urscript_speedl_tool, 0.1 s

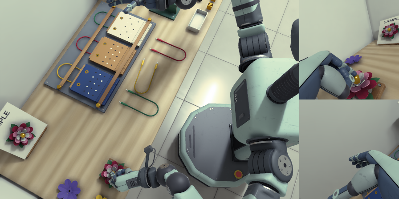R -94 583 513, -81 -10 -58, -57 32 75, 81, tips 13 -10 103, 18 89 104, 3 90 105, -11 90 102. L -126 900 59, -58 75 32, 75 35 56, 0, tips 17 -37 67, 15 -44 106, 5 -37 62, -8 -33 55. Base. Camera 945, 0 94 35, 100 0 0

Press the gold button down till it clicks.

speedl(in_tool([-0.002, 0.003, 0.006, 0.00, 0.00, 0.00]), a=5) # right
rq_move(0) # right
set_thumb([0.000, 0.000, 0.000]) # right
set_index([0.000, 0.000, 0.000]) # right
set_middle([0.000, 0.000, 0.000]) # right
set_ring([0.000, 0.000, 0.000]) # right
speedl(in_tool([0.037, -0.025, -0.057, 0.00, 0.00, 0.00]), a=5) # left
rq_move(255) # left
set_thumb([0.000, 0.000, 0.000]) # left
set_index([0.000, 0.000, 0.000]) # left
set_middle([0.000, 0.000, 0.000]) # left
set_ring([0.000, 0.000, 0.000]) # left
set_base([0.000, 0.000, 0.00])
